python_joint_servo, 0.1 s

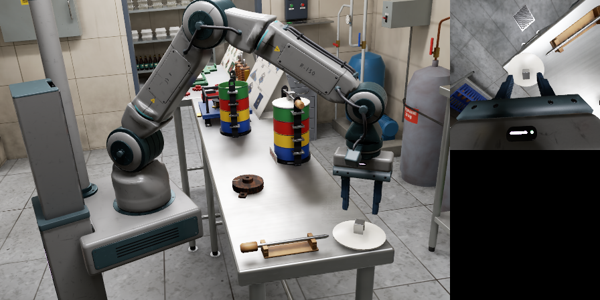R joints 52 34 0 89 0 58 -89, 401 -439 91, 0 0 -100, -61 80 0, 49. Torso joints 524. Base. Camera -201 -1028 568, 41 83 -38, 88 -47 -7
arm.servo_j([0.915, 0.585, 0.007, 1.555, -0.007, 1.004, -1.556])
arm.gripper.move(0.049)
torso.move(0.524)
base.move(0.000, 0.000, 0.000)

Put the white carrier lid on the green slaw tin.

arm.servo_j([0.902, 0.598, 0.006, 1.567, -0.006, 0.979, -1.537])
